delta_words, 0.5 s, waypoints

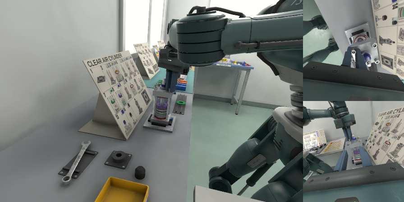R 127 177 856, -32 1 -95, -95 0 32, 34. L 86 194 639, -1 100 0, -70 -1 71, 12. Base. Camera 1143, 3 37 93, 100 -7 0

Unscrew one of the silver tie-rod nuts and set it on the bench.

R right 0 tipaway 0 L down 1 ccw 29 open 15 B500500500
